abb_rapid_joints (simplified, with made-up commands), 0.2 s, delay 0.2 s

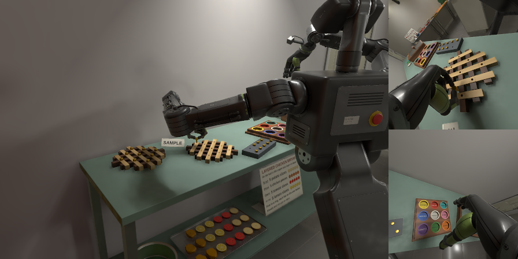R joints 117 36 -84 109 -98 93 -108, 463 -103 328, 1 0 -100, 100 0 1, 96, tips 15 -12 123, 21 106 124, 4 106 125, -13 107 122, -28 104 102. L joints 48 65 -43 78 112 -93 -89, 428 380 56, 1 -5 -100, 12 99 -5, 3, tips 18 -34 106, 19 -58 108, 6 -46 63, -10 -43 56, -22 -42 51. Torso joints 415. Base. Camera -663 638 484, 92 -21 -32, -22 -98 0
T_ROB_R: MoveAbsJ [117.3,36.4,-83.6,109.2,-97.6,93.0,-108.0], v10, fine, tool0;
T_ROB_R: g_MoveTo 96.0;
T_ROB_R: Set_thumb [15.0,-12.0,123.1];
T_ROB_R: Set_index [21.1,105.6,124.2];
T_ROB_R: Set_middle [4.0,106.3,125.3];
T_ROB_R: Set_ring [-12.5,106.7,121.6];
T_ROB_R: Set_little [-28.1,104.4,102.2];
T_ROB_L: MoveAbsJ [47.6,64.8,-42.8,78.2,111.8,-93.1,-89.2], v10, fine, tool0;
T_ROB_L: g_MoveTo 2.6;
T_ROB_L: Set_thumb [17.5,-33.9,105.9];
T_ROB_L: Set_index [18.6,-57.5,108.3];
T_ROB_L: Set_middle [6.5,-45.5,62.5];
T_ROB_L: Set_ring [-10.1,-42.9,55.9];
T_ROB_L: Set_little [-22.0,-41.8,50.7];
Set_torso [414.6];
Set_base [0.0,0.0,0.0];

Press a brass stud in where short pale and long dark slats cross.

T_ROB_R: Set_thumb [14.9,-12.0,123.1];
T_ROB_L: MoveAbsJ [47.2,64.7,-42.8,77.0,111.2,-92.4,-89.4], v30, fine, tool0;
T_ROB_L: g_MoveTo 0.0;
T_ROB_L: Set_thumb [18.0,-41.6,101.5];
T_ROB_L: Set_index [20.4,-47.5,102.8];
T_ROB_L: Set_middle [6.5,-45.1,62.9];
T_ROB_L: Set_ring [-10.2,-43.1,55.8];
T_ROB_L: Set_little [-21.6,-41.8,50.6];
